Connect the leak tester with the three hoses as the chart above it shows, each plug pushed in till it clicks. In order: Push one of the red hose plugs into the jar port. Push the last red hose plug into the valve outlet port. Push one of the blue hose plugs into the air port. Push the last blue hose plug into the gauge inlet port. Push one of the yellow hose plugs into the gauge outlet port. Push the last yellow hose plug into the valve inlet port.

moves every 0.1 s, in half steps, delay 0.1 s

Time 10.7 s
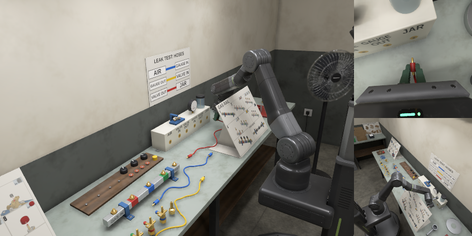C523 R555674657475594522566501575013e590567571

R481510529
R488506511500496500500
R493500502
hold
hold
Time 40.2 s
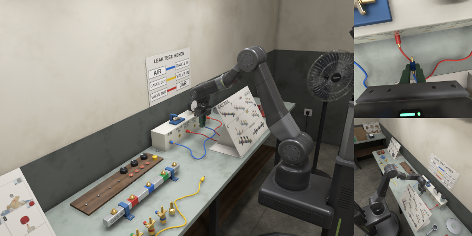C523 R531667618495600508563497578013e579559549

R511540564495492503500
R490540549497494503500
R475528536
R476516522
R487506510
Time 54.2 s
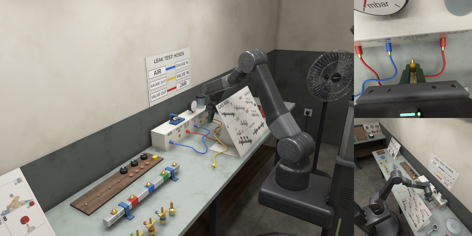C523 R543675644482598513559500581013e583566565

R477518522
R486506510
R494500501
hold
hold
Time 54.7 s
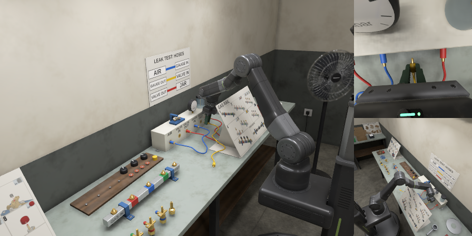C523 R539678647482598513559500581013e581569568

R499498498
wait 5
R501496496
hold
R499498496
hold
hold
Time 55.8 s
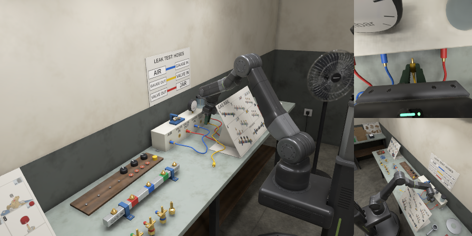C523 R539677647482598513559500581013e580569568

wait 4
R495498503
R488496509
R485498512
R484498510
R484498510
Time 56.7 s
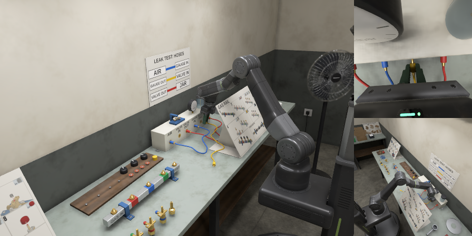C523 R536677649482598513559500581013e579571569

R482498511
R479498514
R477498514
R481498513
R487498507
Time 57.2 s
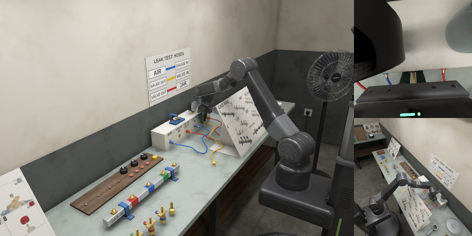C523 R533677652484598512559500581013e576574571

hold
hold
R496498501
R503498495
R505498495
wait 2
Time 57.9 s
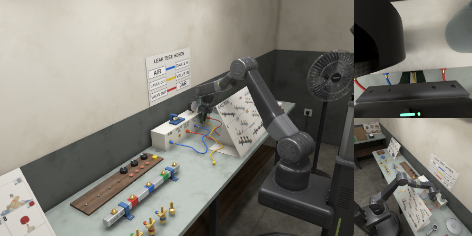C523 R533677652482598513559500581013e577573571

R502498493500498500521
hold
hold
hold
hold
hold
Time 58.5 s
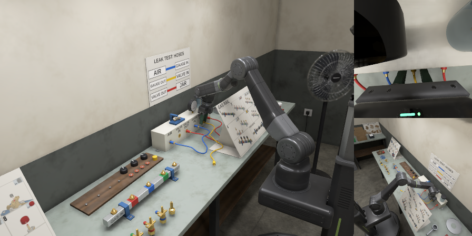C523 R533677651482597513559500581034e577573570

R503486497
R508464492
R511448472500490500500
R511446446500474500500
R507462414501456498500
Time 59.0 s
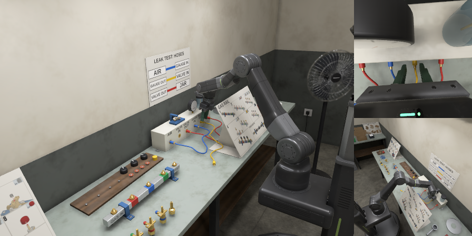C523 R535668645481598511551500586034e581567565

R503484385501440496500
R499500368502428493500
R498504364502426491500
R496506365501426487500
R496506365502426483500
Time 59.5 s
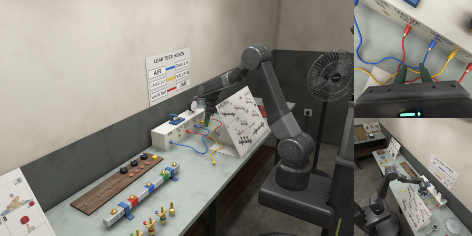C523 R535667612484599502490496599034e585555547

R495504367499424482500
R495504369497424480500
R495504375494428479500
R494502380493430481500
R498502387489432490500
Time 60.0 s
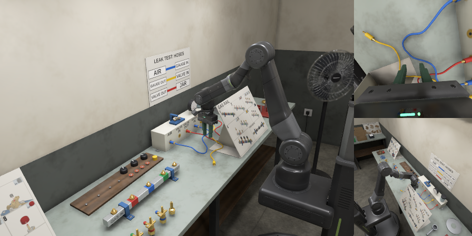C523 R534669578503600495429506570034e584551532

R504504389485434500500
R512506396482436511500
R516510401476438521500
R517510415479448522500
R512508435486460516500
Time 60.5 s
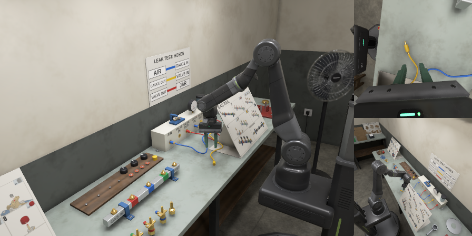C523 R537671551500598481402503519034e589548523

R505504457492474508500
R501502479497488503500
hold
hold
hold
hold
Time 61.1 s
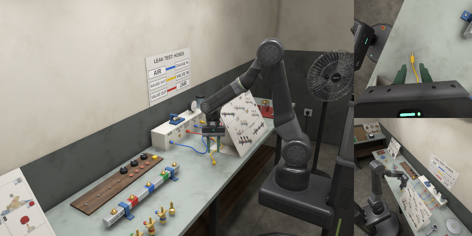C523 R537672545499598478400500507034e590547521

hold
R500500502
hold
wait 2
R503518495500502500495
R504536491500506500500
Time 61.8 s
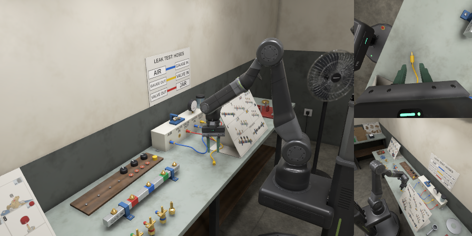C523 R537673545499598478400500508034e589547522

R503550489498506500500
R503552489500504500500
R501546489
R502534491500502502500
R503520495
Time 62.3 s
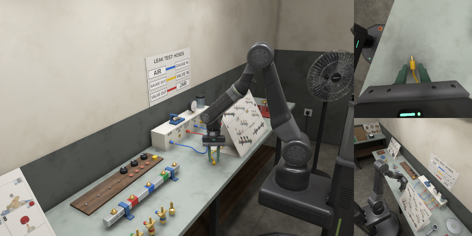C523 R537686543498597478401500511029e580551524

hold
hold
R500498500500500500471
hold
hold
hold
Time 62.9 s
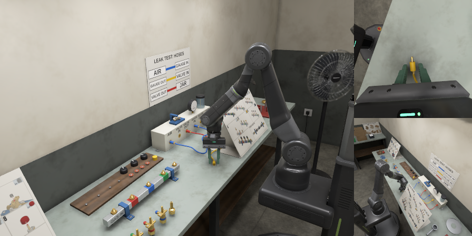C523 R537687543497597478401500512029e580551524

hold
hold
hold
hold
R502476500
R499454504500506500500
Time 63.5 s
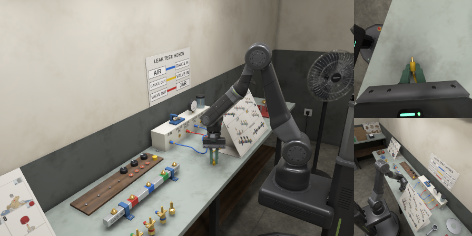C523 R537685543497597478401500512013e581551524

R490442517500522498500
R480446534500540494500
R469460547504556491500
R463478557506566490500
R460492562507570494500
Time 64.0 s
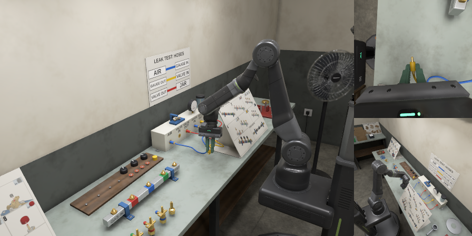C523 R531673552494598481413504550013e586549524

R461498564507572496500
R465500563506574500500
R467500564505574505500
R471500563504574507500
R474502560502574508500
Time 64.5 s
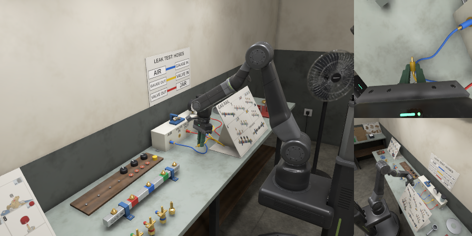C523 R521673570485599493464501593013e581552530

R476502560502574508500
R478502559501572506500
R478502559501572504500
R474502560501572504500
R471502557500564502500
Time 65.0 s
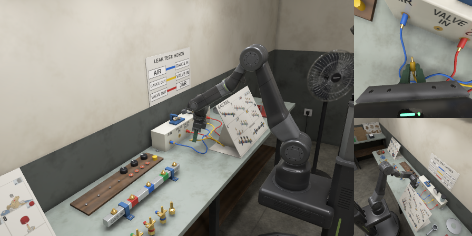C523 R514674586480598506531500595013e576555535

R468506554501554502500
R464510546500538500500
R464512538500524500500
R474510525
R487506514502504501500
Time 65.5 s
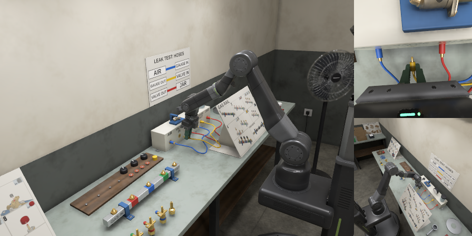C523 R505677598483598512559500581013e568562541

hold
R500498500
hold
hold
hold
R493498506
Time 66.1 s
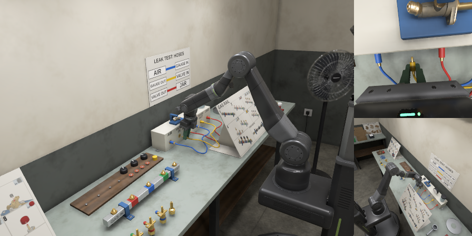C523 R504677598482598513559500581013e567562541

R487498512
R485498512498500500500
R487498512
R487498512500500500500
R485498512
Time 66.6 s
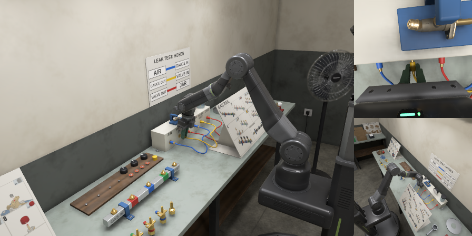C523 R501677601482598512559501581013e565565543

R477500516
R477500516
R479500514
hold
hold
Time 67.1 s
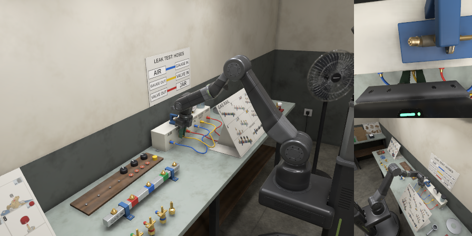C523 R498677603484598511559500581013e563567545

R495500503
R503500497
R505498495
hold
hold
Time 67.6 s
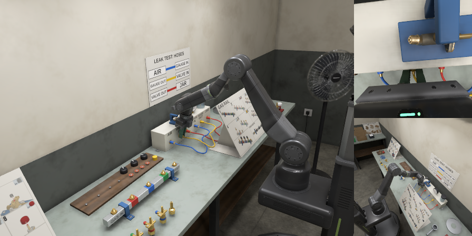C523 R498677603482598513559500581013e564566544

R503498497500500500521
hold
hold
hold
R503496497
R505480497
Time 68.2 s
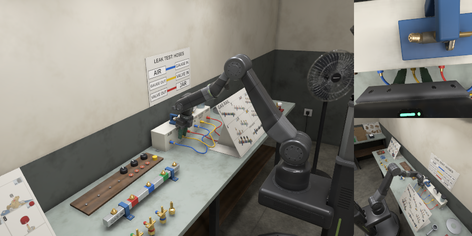C523 R499677602482598513559500581034e564565544

R509458494
R515430488
R523412484498500499500
R531400477497500495500
R537396476496500493500
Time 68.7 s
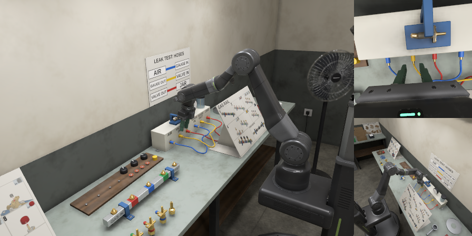C523 R503658599484598511559500581034e574557538

R539392474496500493500
R538394472494500493500
R538394472494500493500
R539394474496500493500
R539396474497500495500
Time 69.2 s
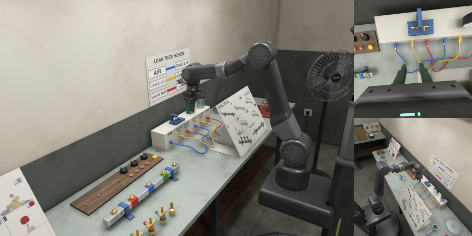C523 R513630592489599508559500581034e588549529

R537404474495500495500
R528424480497500495500
R519448487497500497500
R511472493
R505490497500500498500
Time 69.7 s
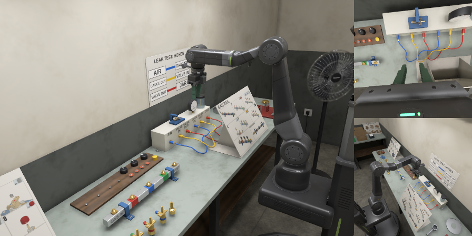C523 R520612587492600505559501581034e595546525

hold
hold
R502498499
hold
hold
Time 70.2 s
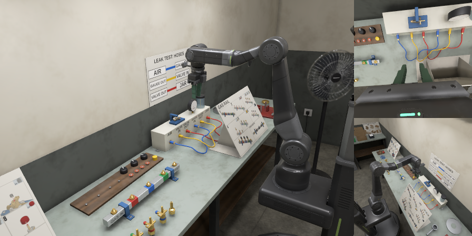C523 R520612587493600505559500581034e594546525

hold
hold
hold
hold
hold
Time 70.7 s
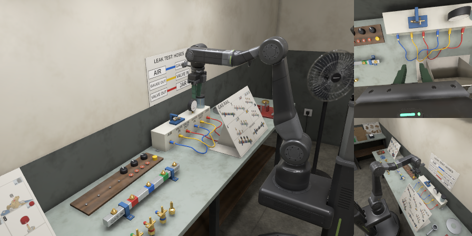C523 R520612587493600505559500581034e594546525

done
